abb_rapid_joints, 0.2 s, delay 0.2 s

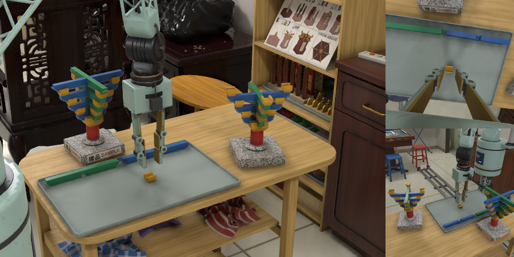R joints -35 56 112 -1 12 -54, 609 403 87, 0 0 -100, 100 0 0, 40. Torso joints 227. Base. Camera -79 -1015 923, 46 78 -43, 86 -51 -1
MoveAbsJ [-34.9,56.5,111.8,-0.9,11.8,-54.5], vmax, fine, tool0;
g_MoveTo 39.6;
Set_torso [227.5];
Set_base [0.0,0.0,0.0];

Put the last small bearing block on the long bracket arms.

MoveAbsJ [-34.9,57.7,111.7,0.7,10.7,-55.9], vmax, fine, tool0;
